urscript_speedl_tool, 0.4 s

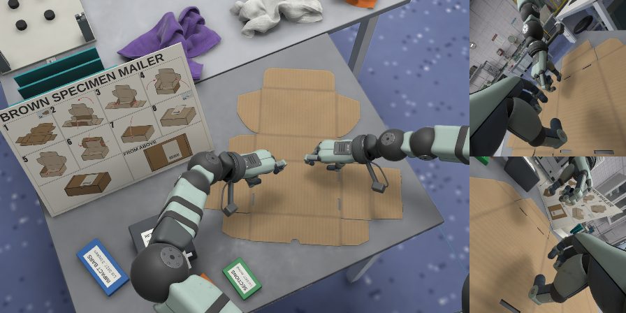R 178 1255 518, -29 96 4, -95 -29 14, 19, tips 13 17 90, 14 61 91, 5 37 62, -9 34 55. L 55 1194 467, 25 97 5, -87 24 -42, 19, tips 13 -16 90, 14 -60 91, 5 -37 61, -9 -34 55. Base. Camera 1287, -2 92 40, 100 2 0

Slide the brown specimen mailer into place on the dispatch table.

speedl(in_tool([0.003, -0.003, 0.022, -0.02, 0.01, -0.10]), a=5) # right
rq_move(183) # right
set_thumb([-0.001, -0.002, 0.001]) # right
set_index([-0.002, 0.006, 0.001]) # right
set_middle([0.000, 0.000, 0.000]) # right
set_ring([0.001, 0.000, 0.003]) # right
speedl(in_tool([0.025, 0.007, 0.145, 0.11, 0.16, 0.99]), a=5) # left
rq_move(182) # left
set_thumb([-0.001, 0.007, 0.002]) # left
set_index([-0.001, -0.009, 0.001]) # left
set_middle([0.000, 0.000, 0.005]) # left
set_ring([0.002, 0.000, 0.002]) # left
set_base([0.000, 0.000, 0.000])
